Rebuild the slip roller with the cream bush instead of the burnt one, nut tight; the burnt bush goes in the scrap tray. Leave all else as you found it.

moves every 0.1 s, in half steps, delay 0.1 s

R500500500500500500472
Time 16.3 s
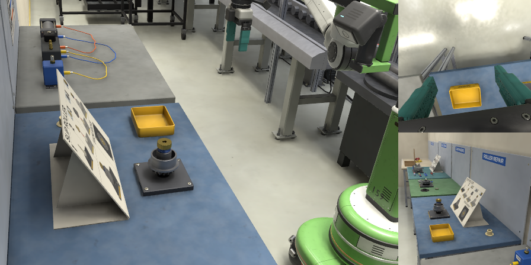C530 R544631632500600500534500406094e610588686

R491502482500502500500
R479508455500504500500
R464514429500506500500
R454518411500508500500
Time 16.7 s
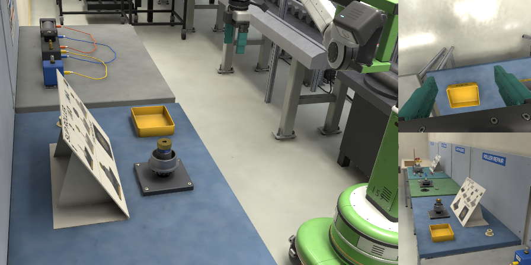C530 R540633624500600500531500405083e601586683

R449520402500510500500e407482449
R448520400500510500500e407490444
R451520401499508503500e400520443
R448522400499508503500e401530441
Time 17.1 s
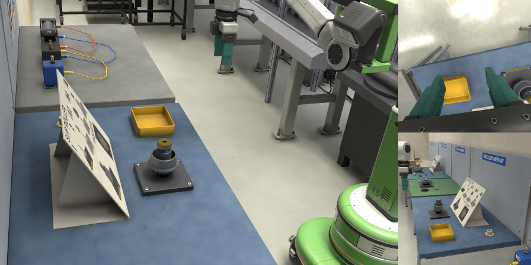C530 R529637604500600500525500403066e580585671

R448524400498510501500e410518432
R451524401500510500500e421502422
R451526401500508500500
R449526402499508503500
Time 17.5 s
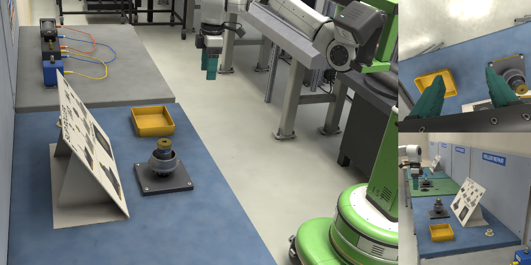C530 R517642583501600500518500402066e562588656

R449528402499510503500
R450528404498510501500
R450532404498510501500e449514407
R450534404501510502500
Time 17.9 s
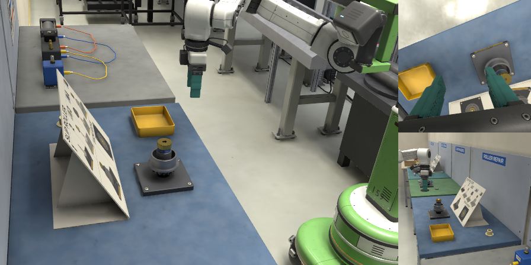C530 R506649562501600500511500401066e549591637

R450536404501508502500
R452542408498508501500
R459548422498508501500
R467554440499508503500
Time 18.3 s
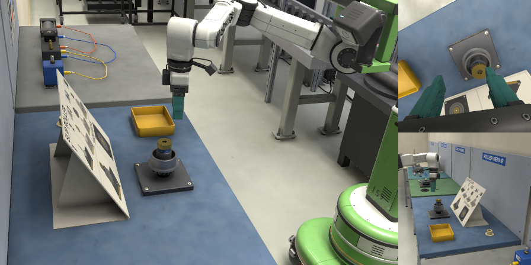C530 R496658543501600500505500400066e541598617

R478542464499506503500
R490520485
R497504499
hold
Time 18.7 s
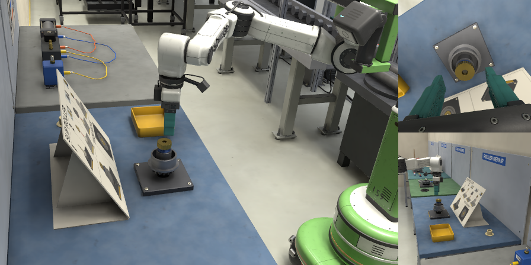C530 R494663538500600500502500400066e539602611

hold
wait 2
R500496500
hold
hold
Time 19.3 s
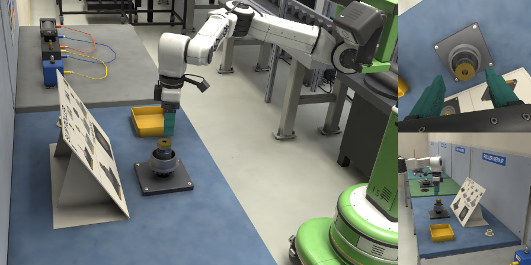C530 R494663539500600500502500400066e539602612

hold
R496520502500544500494e500496496
R489542501500588500500e498504492
R487552500500608500500e496518491
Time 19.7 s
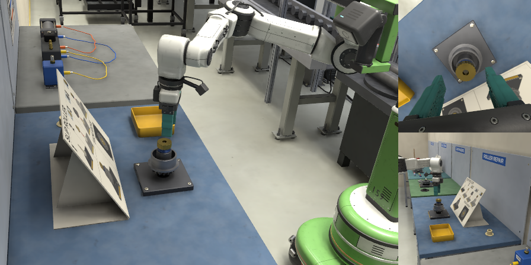C530 R492667539500600500472500404066e539602611

R489550501500612500500e497518493
R494542501500612500500e499508494
R498532501500612500500e500502496
R500526500498612501500e499500498
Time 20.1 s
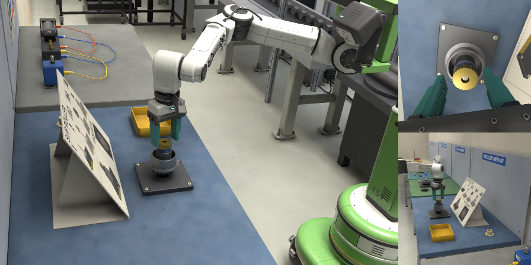C530 R491677539500600500411501455060e539605609

R500522500501604502500
R500514500500566500500
hold
hold
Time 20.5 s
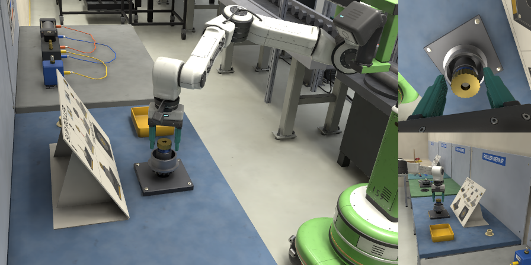C530 R491680539500600500400500503060e539605609

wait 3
R500498500500500500460
R498498501500500500460
R498498501500500500460
hold
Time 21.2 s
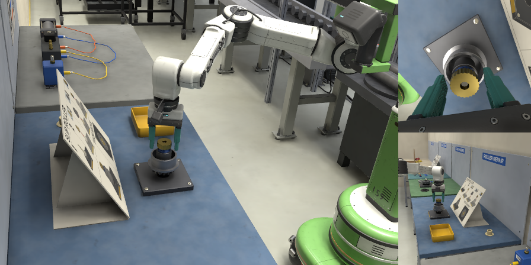C530 R491680539500600500400500503060e539605609

hold
R502500499501500502460
R502500499501500502460
R500498500500496500490
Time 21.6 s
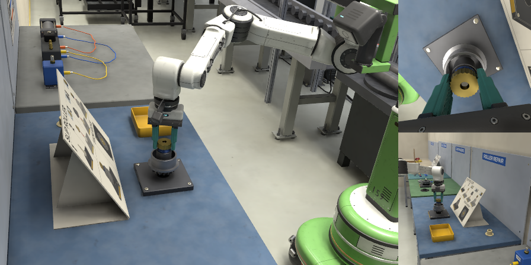C530 R491680539500600500400500503041e539605609

R500498500500478500490
R500498500500454500490
R500498500500426500500e499508503
R500498500500404500500
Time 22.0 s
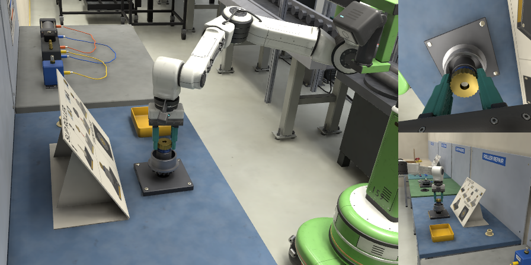C530 R491680539500600500404500471041e538607609

R500498500500396500500e499508503
R500498500500394500500
R500498500500392500500e499510503
R500498500500392500500
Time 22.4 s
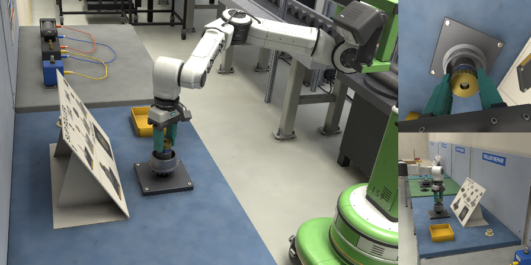C530 R491680539500600500452500412041e538609610

R500498500500392500500e500504500
R500498500500392500500
R500498500500392500500e498508501
R500498500500394500500
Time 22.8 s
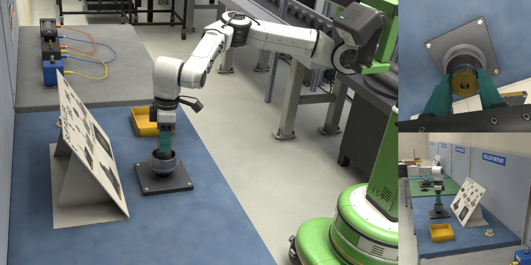C530 R491679539500600500528500404041e538611610

R500498500500394500500e500504500
R500498500500392500500
R500498500500392500500e500504500
R500498500500392500500
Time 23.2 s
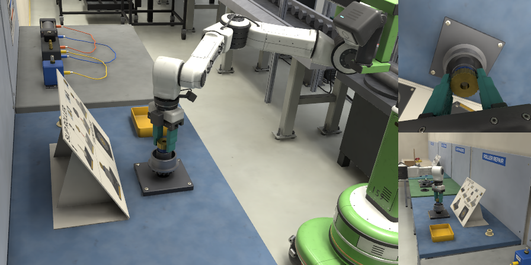C530 R491679539500600500588500452040e538612610

R500498500500392500500e500502500
R500498500500392500500
R500498500500392500500
R500498500500394500500e500502500
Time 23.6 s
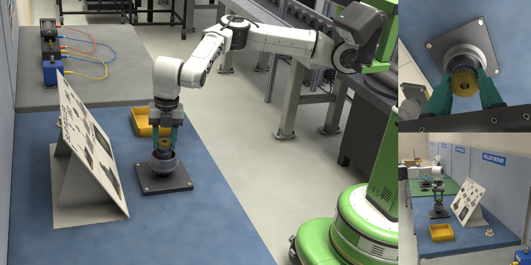C530 R491679539500600500596500528040e538614611

R500498500500394500500
R500498500500392500500
R500498500500392500500e501502502
R500498500500392500500
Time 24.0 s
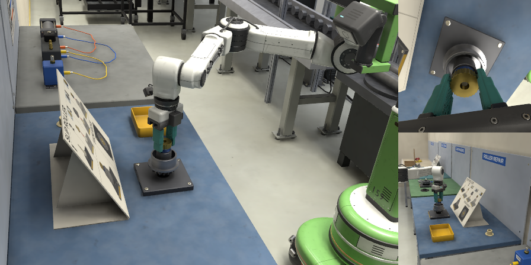C530 R491679539500600500548500588040e538615611

R500498500500392500500e500502500
R500498500500392500500
R500498500500392500500e499504498
R500498500500392500500
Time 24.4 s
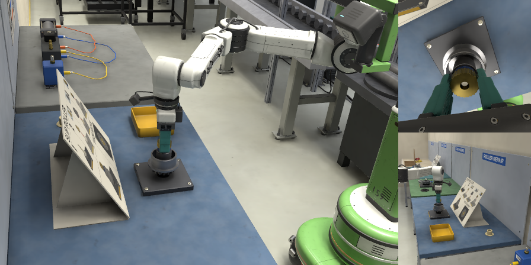C530 R491679539500600500472500596040e538616611

R500498500500394500500e499500498
R500498500500400500512
R500498500500432500500
R500498500500470500500
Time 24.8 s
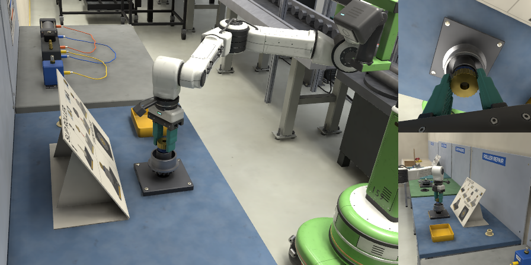C530 R491679539500600500418500558040e538616611

R500498500500492500500
hold
hold
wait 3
R500500500500550500500
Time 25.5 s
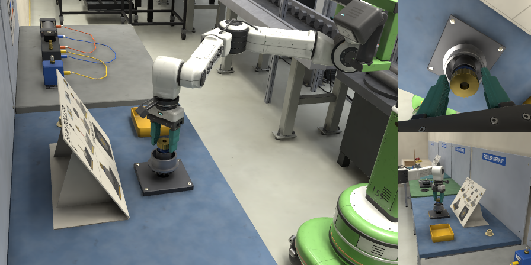C530 R491679539500600500416500555052e538616611

R500500500500600500500e503492501
R500500500500620500500
R502498499500622500500e501490502
R502496499500622500500
